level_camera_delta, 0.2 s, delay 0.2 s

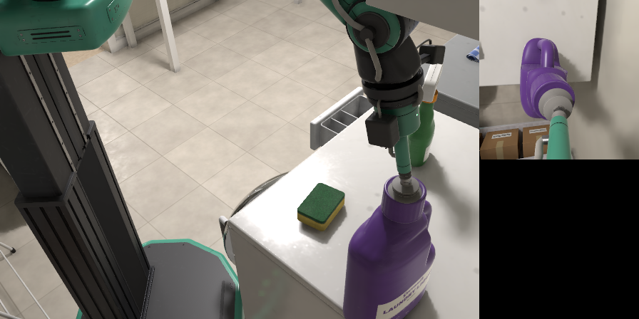R 186 531 454, 19 97 -16, 74 -25 -63, 0. Camera 1648, -6 68 73, 100 9 0

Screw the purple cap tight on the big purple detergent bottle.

R498527510518585483500
